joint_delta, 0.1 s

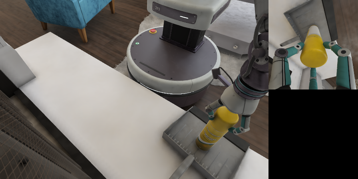R joints -49 65 67 47 -70, 377 365 202, 0 0 -100, -49 87 0, 49, tips 0 -30 122, 28 16 122, -28 16 122. Torso joints 203. Camera 689 322 597, -47 -43 -77, -64 77 -4

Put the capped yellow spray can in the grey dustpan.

R500508495497499485t500529486i463479476m538480476
